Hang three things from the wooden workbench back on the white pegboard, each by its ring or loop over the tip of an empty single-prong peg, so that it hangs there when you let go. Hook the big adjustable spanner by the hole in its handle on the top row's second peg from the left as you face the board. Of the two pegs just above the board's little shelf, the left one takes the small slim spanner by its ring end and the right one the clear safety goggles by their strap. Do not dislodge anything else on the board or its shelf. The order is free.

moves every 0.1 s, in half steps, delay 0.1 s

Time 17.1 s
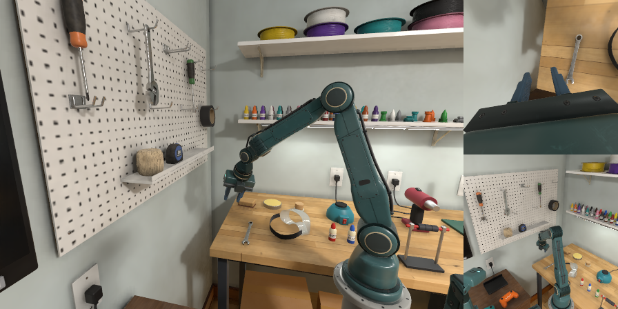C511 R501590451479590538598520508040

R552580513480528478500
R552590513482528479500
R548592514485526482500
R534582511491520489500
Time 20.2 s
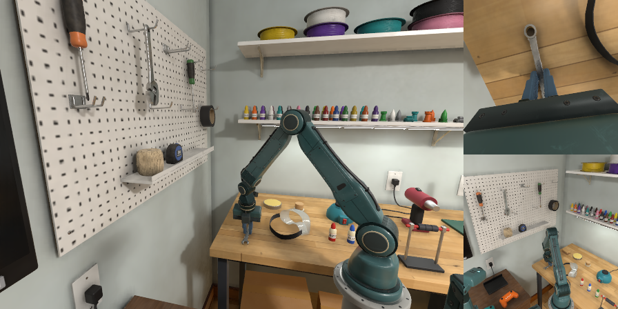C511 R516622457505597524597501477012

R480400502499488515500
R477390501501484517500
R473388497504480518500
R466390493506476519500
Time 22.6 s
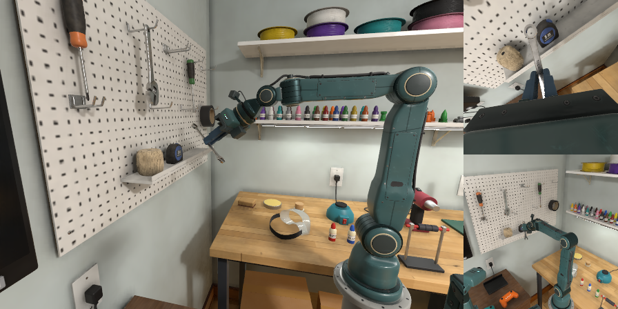C511 R476518411422556528546519587012

R456448494507492504500
R470472501
R485486501
R496496501499500502500
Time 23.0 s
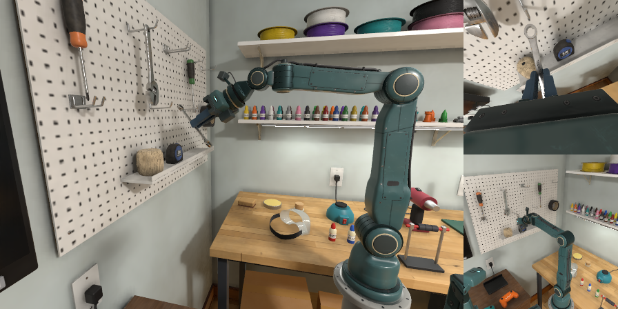C511 R469509409420553527541517590012

hold
R500500500
hold
hold
R497490503
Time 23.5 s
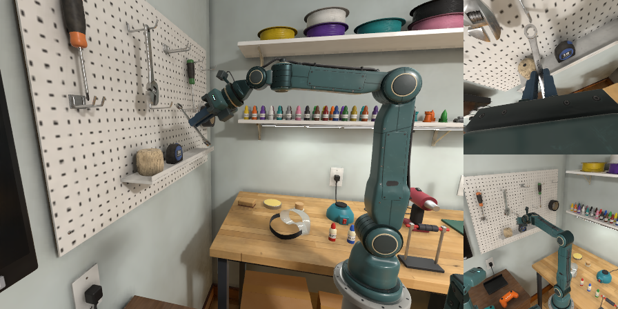C511 R468508409419553526541517590012

R491480508
R485474512
R483476513
R483478513
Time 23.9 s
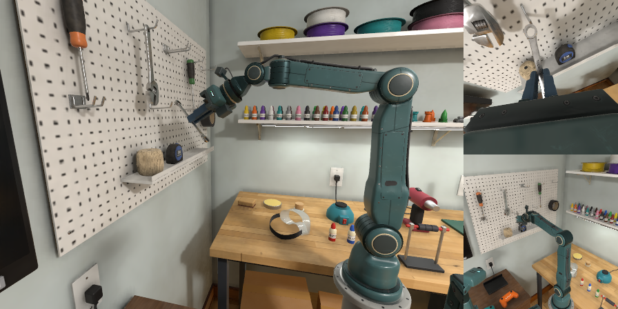C511 R466505411419553526541517590012

R484484511
R489494507
R492500504
R493508502
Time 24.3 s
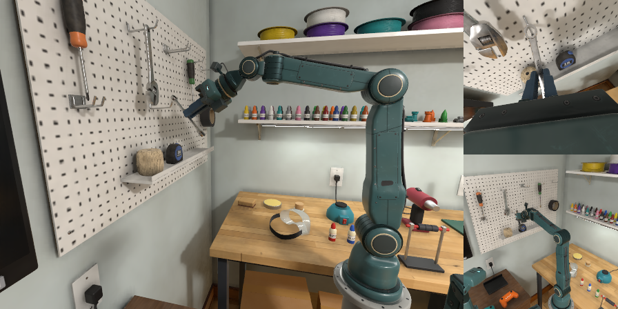C511 R464502413419553526541517590012

R493514502
R493518502
R491518501
R489520503502498507500
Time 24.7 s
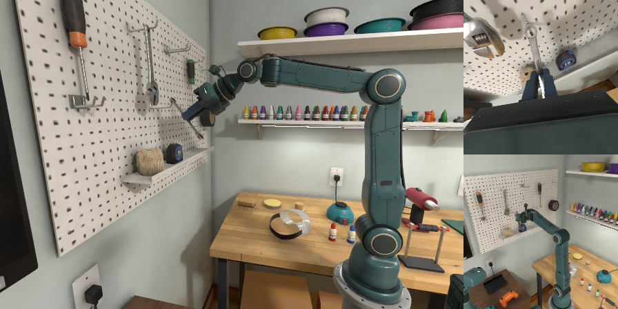C511 R462505413419553526541517590012

R486522504506498515500
R483524507509500522500
R477524507512500527500
R473522510515500532500
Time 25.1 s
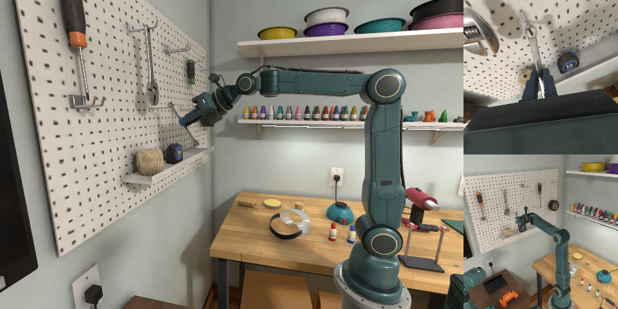C511 R459510414414542528538518591012

R471520511516500535500
R467514510516500535500
R465512511516500535500
R464510513516502535500
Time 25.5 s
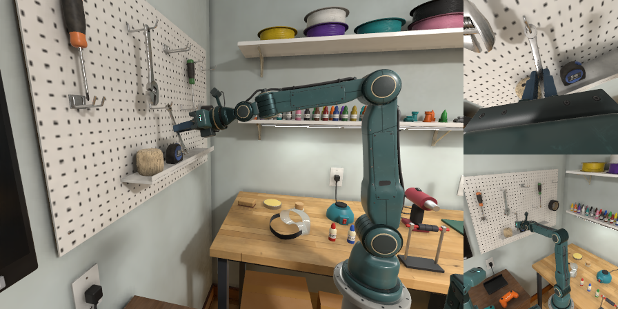C511 R453513417407518531534516593012

R464508513516502535500
R465508511516502535500
R466510514516502533500
R478506508512502521500
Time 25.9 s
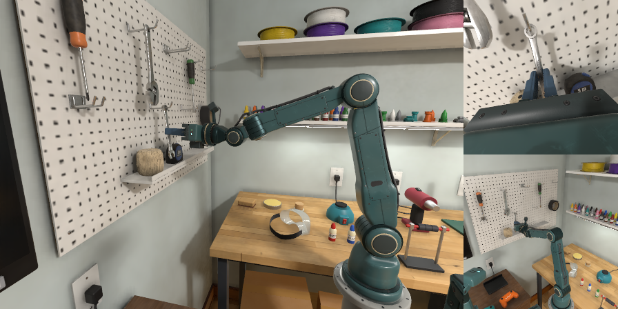C511 R445515419406492533532514594012

R491502503
hold
hold
R500500500500500500534
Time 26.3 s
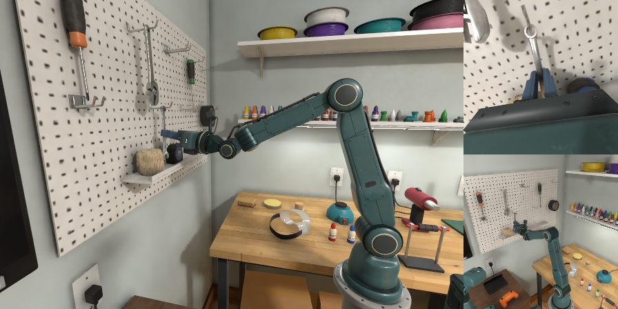C511 R443516420407484533532512594012

hold
hold
hold
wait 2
R502500501
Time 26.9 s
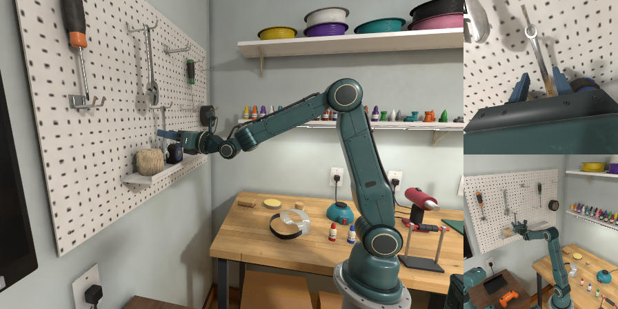C511 R443516420407484533532512594046

R513500498
R527500494
R548500489
R564500486
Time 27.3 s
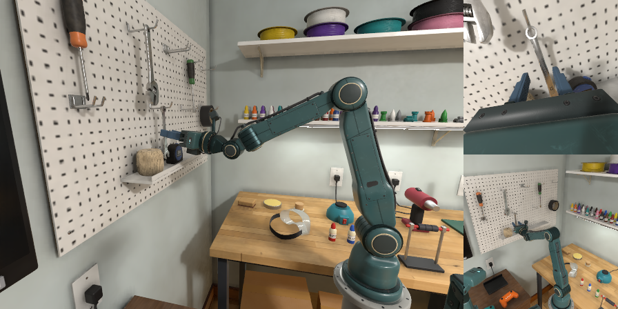C511 R449516419407484533532512594046

R566498486
R554500491
R529500495
R511500497
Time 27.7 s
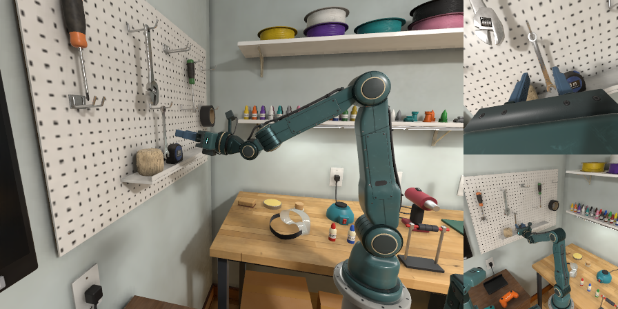C511 R459516417407484533532512594046

hold
hold
hold
R514522509482500503528
R528546522465502503500
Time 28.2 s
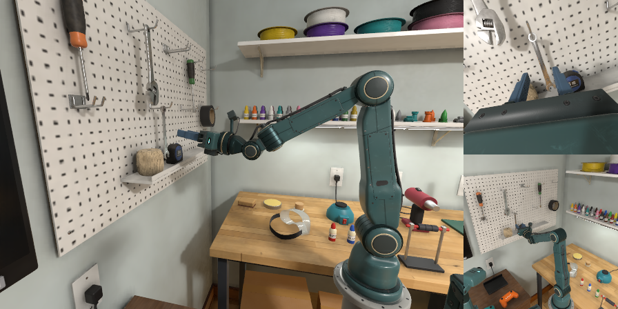C511 R460517417407485534532516594046

R537564546451508501500
R539570568446514497500
R540574583445520494500
R542572588446522492500
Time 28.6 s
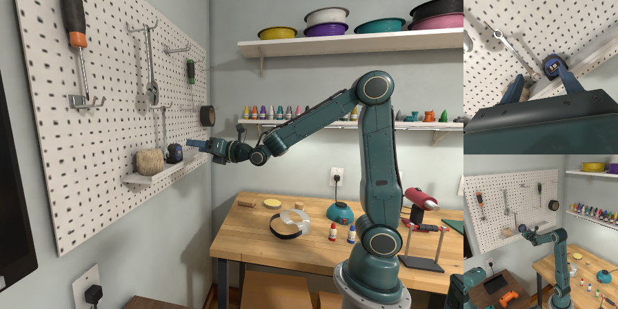C511 R468531429410500544539547579074

R544568589448526493500
R548566590448530493500
R552564585450532492500
R556562584449534494500
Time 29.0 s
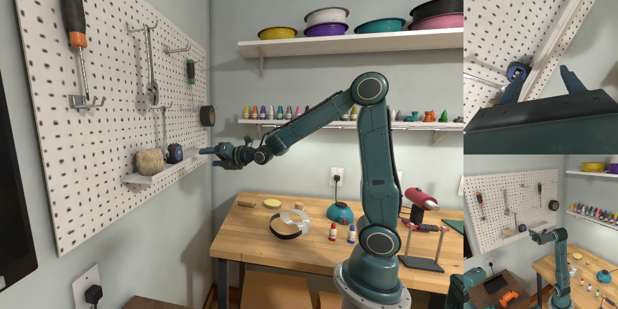C511 R478545447421523557555569548074

R561558577451536494500
R566558575451538496500
R568554567454540497500
R570554563456542498500
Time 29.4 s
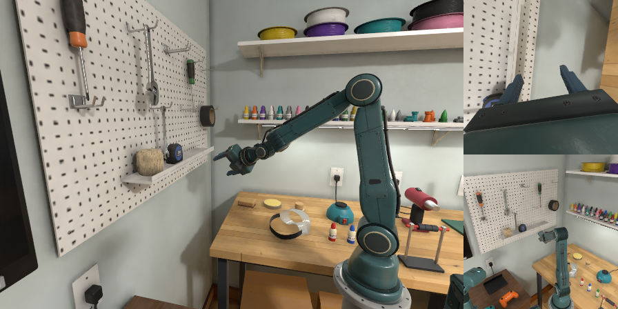C511 R491556462438545564563577507074

R575552559454544499500
R578548551456544500500
R580546544458546501500
R580546539460548501500
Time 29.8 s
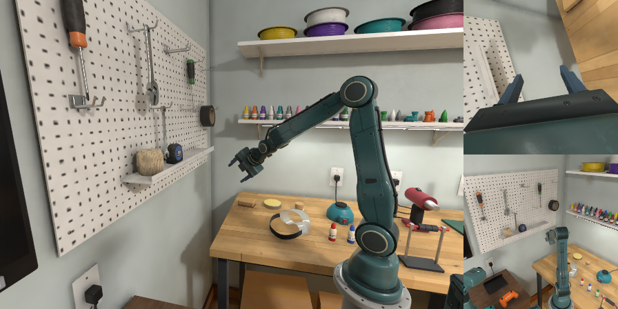C511 R507567473458566562558573464074

R582542534460552501500
R581540529461552502500
R581538523463554502500
R583536517463556502500
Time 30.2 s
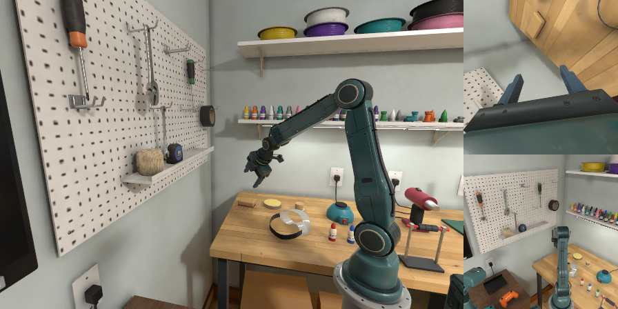C511 R523575479478581554537558427074

R581532510465558503500
R580532506465560503500
R578530501468560502500
R577528498468562500500
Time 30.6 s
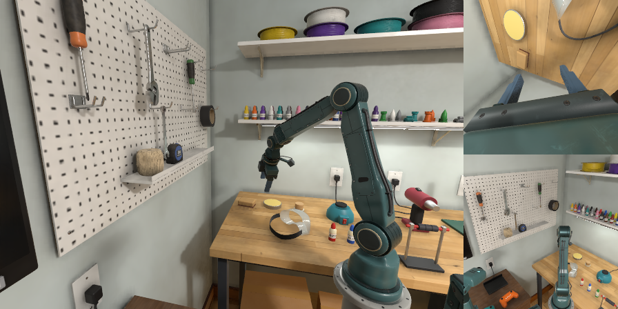C511 R540581480495592538500538407074

R572524492470562501500
R571524490471564499500
R570524486472566497500
R567526482473566497500
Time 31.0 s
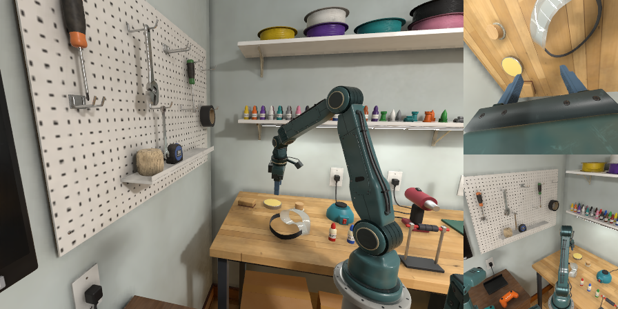C511 R554586478508598517458519411074

R564528479474568496500
R561532476475568494500
R558542473478570490500
R554552472480566489500
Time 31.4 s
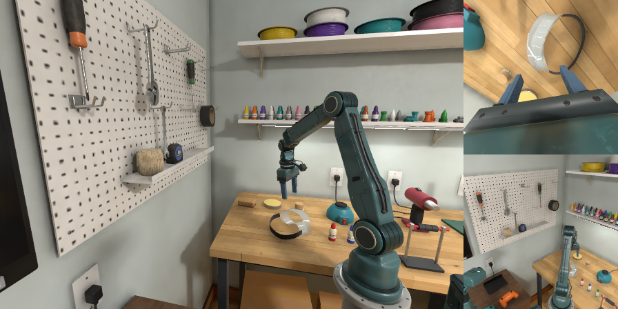C511 R567593473514599494421508439074

R540556473486552491500
R526550479493534496500
R513534485499518497500
R504518493501508498500
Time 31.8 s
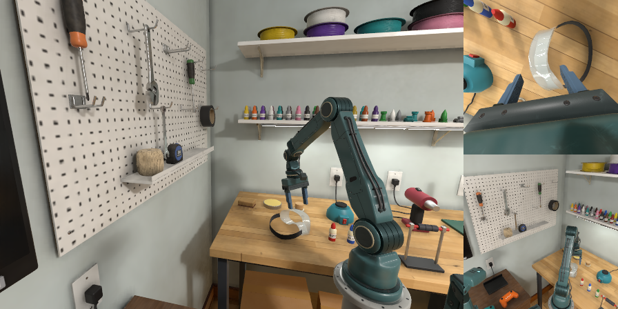C511 R573603469515597484408508462074

R501508498
R500502500500502500500
hold
hold
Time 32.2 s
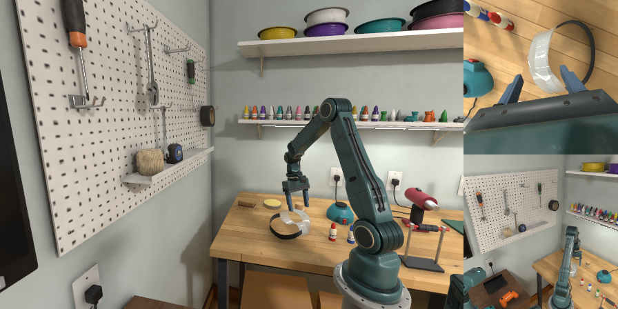C511 R573604468516597483407509464074

hold
R503518499
R505538497
R508550494500498500500
R508546494
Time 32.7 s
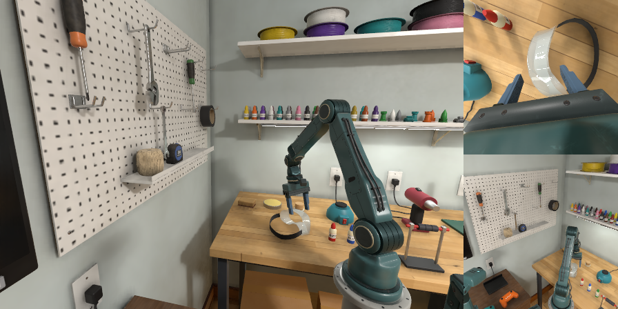C511 R574610468516597483407509463074

R506536494
R504524495
hold
hold
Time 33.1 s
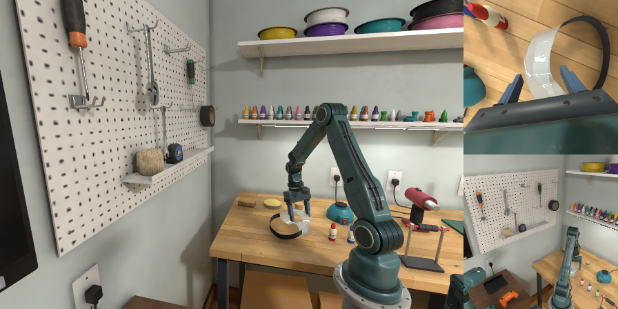C511 R575615467516597484407509463074

R500500500
R500500500500500500460
R500500500500500500460
R500500500500500500460
R500500500500500500460
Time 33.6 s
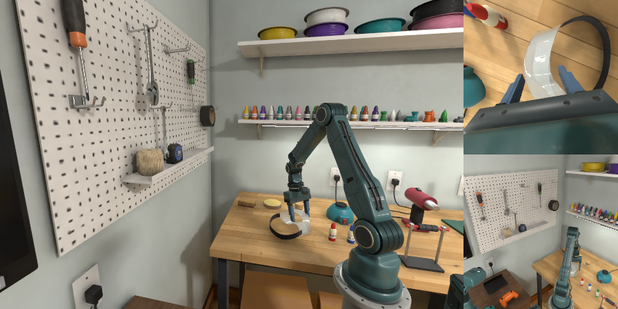C511 R575615467516597484407509463047

R500500500500500500460
R500500500500500500490
R500500500500500500490
R500500500500500500490
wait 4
R496472505504502501500
R493440508508502503500
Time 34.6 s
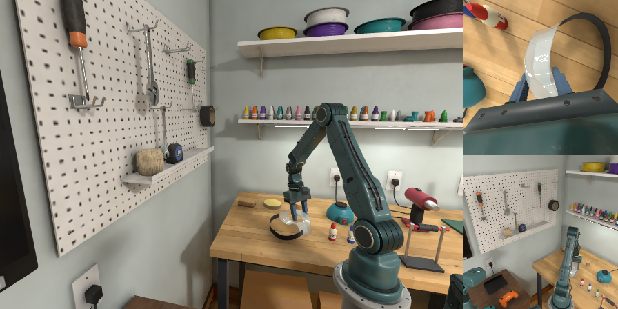C511 R575614467515598484407509464046

R486410516515506507500
R478396520521508511500
R468390527526512517500
R454394531531512521500
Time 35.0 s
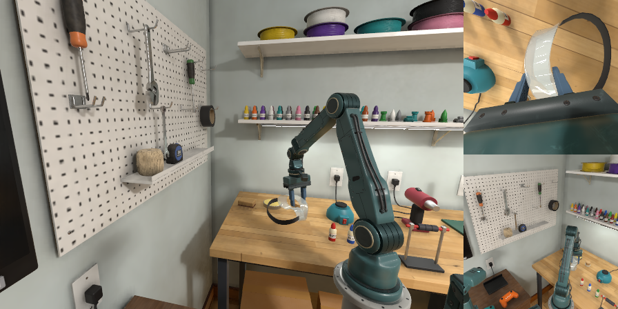C511 R570594471508600497405506470046

R438406540533512528500
R422418545533510532500
R408432547530510537500
R398442542526508542500
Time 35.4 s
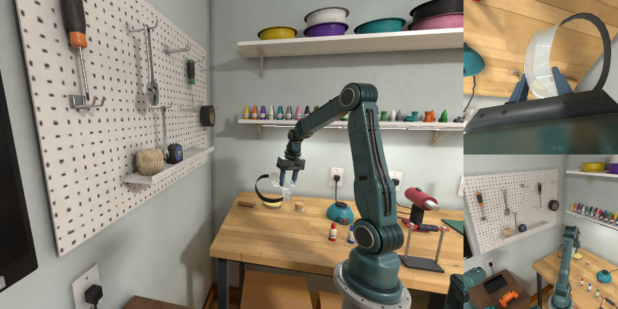C511 R556577480488597520403492477046

R392448533520506547500
R389452524515504549500
R391454512508502551500
R394452502504500552500
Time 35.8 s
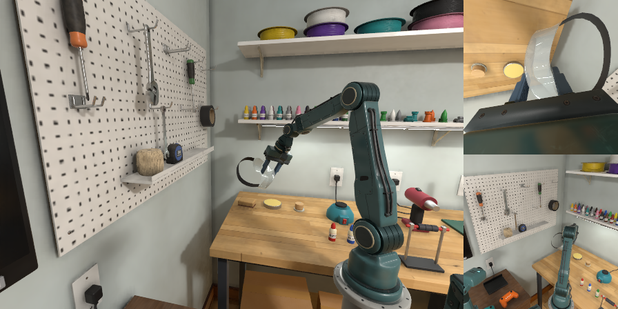C511 R534567485458585531409464479046

R399448492499500554500
R407444482493498552500
R415440471489496553500
R421438465485496552500
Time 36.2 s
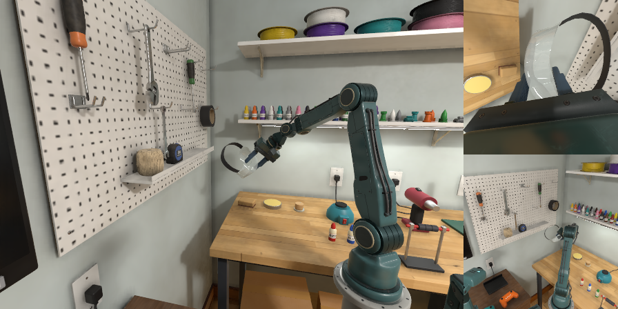C511 R515555482430566528428433480046

R429434461483496551500
R434430459479494550500
R440424459477492549500
R444420460473492548500
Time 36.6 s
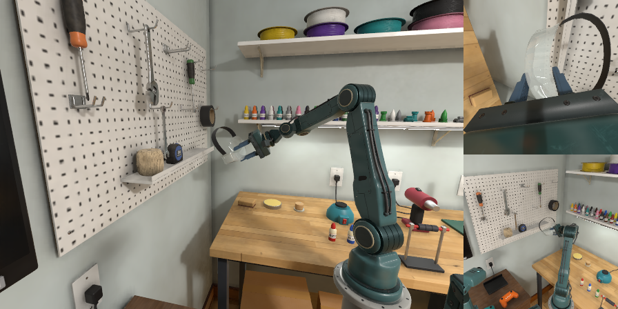C511 R501541474411542518456411489046

R442414466471492547500
R439414473471492543500
R442432491479496531500
R449454506487498519500
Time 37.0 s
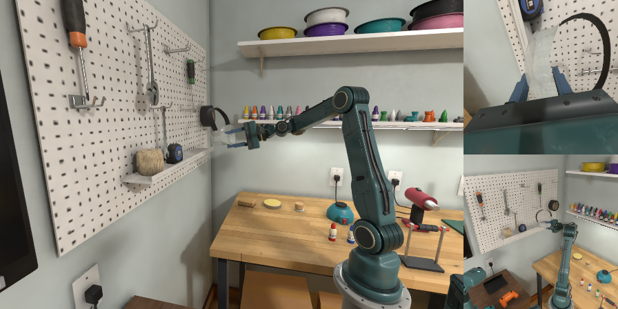C511 R489525469402517508483402505046

R465476511494500511500
R483488507
R493496502
hold
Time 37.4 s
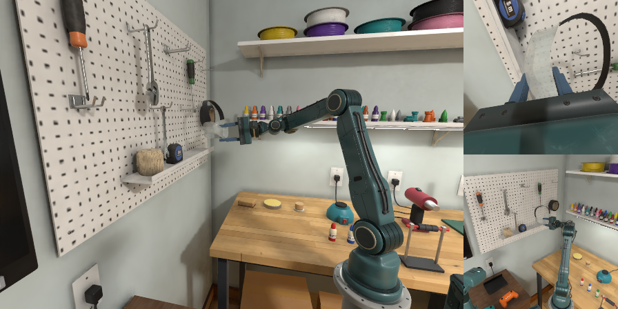C511 R484521470401513508488401508045

R500500500
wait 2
R488498504501502503500
R472498509501504504500
R456498511501504504500
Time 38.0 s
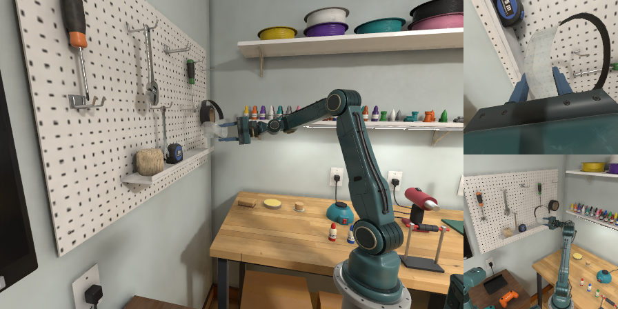C511 R482521471401511509489401508045

R449500513501504504500
R445502513502502507500
R447504514502502507500
R447508512503500509500
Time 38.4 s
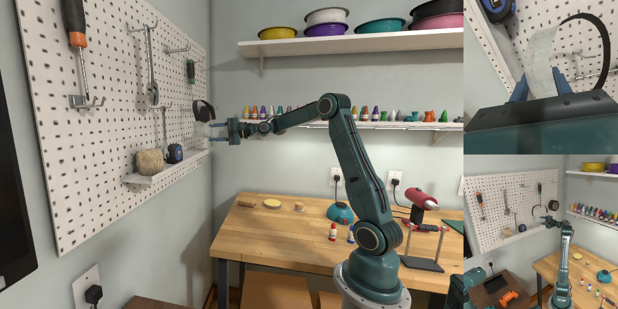C511 R471521474401507511493400507045

R449516513503500509500
R456526513503500511500
R463528509504500512500
R474528508504502512500
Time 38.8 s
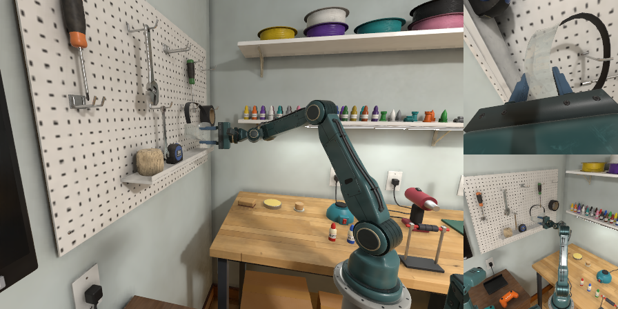C511 R462526476401500511501400504045

R482522504503500509500
R491514501502500507500
R495510503
R497504501
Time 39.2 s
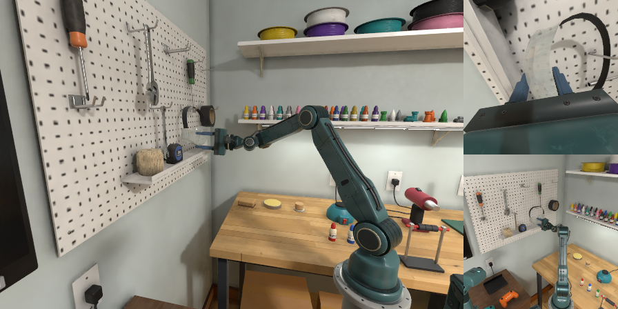C511 R459529477401494511506400503045

hold
hold
hold
R500500500500500500522
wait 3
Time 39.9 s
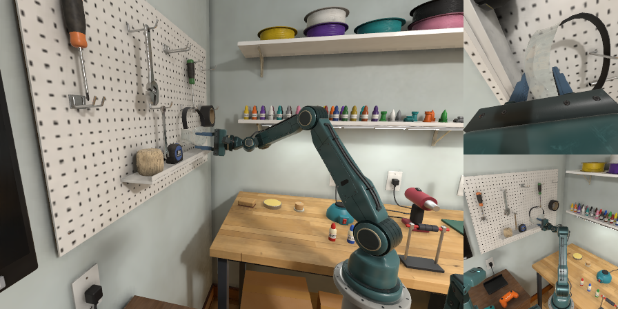C511 R459530477401495511506400503054

hold
hold
R509508499
R523508495
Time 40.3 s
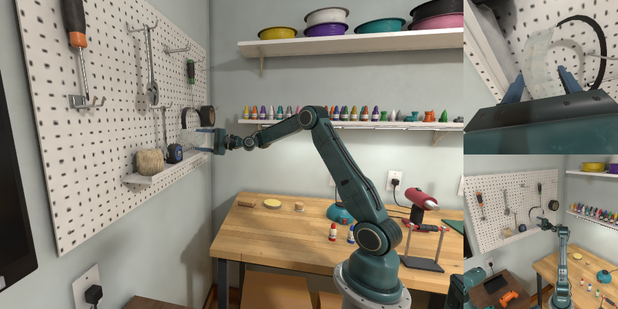C511 R459529477401494511506400502067

R547508491
R572508486
R590500482500500500540
R600500479500500500540
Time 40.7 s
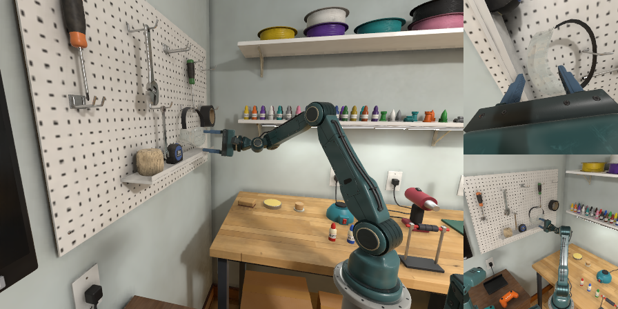C511 R472530474401494512506400503067

R594500479500500500540
R573500482500498500540
R546500488500498500540
R521500494500498500521
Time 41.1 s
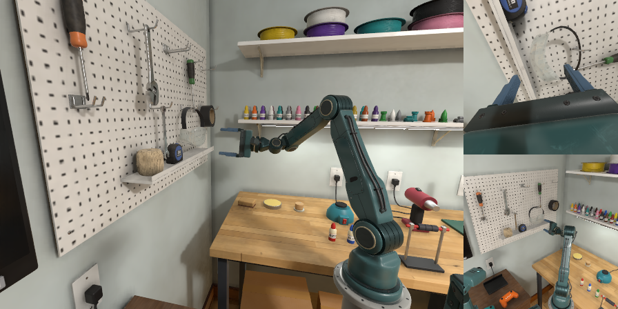C511 R488530471401494511506400503108

R504500499500500500500
hold
hold
hold
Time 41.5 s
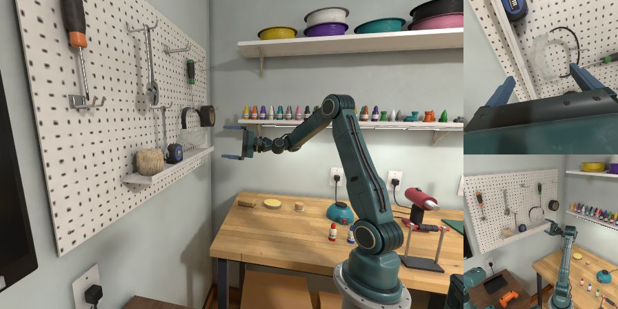C511 R488530470401494511506400503110

hold
hold
hold
hold
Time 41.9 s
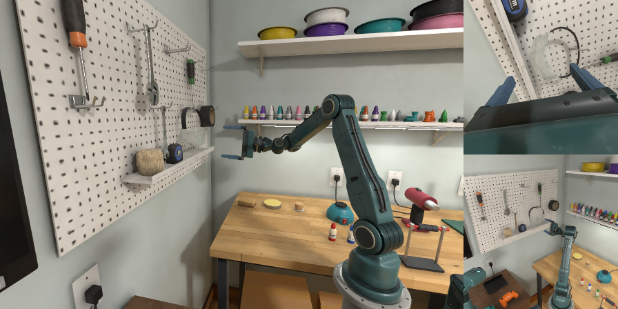C511 R488530470401494511506400503110

hold
hold
hold
hold
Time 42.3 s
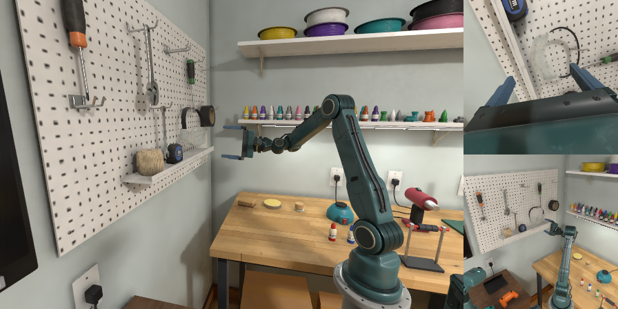C511 R488530470401494511506400503110

done
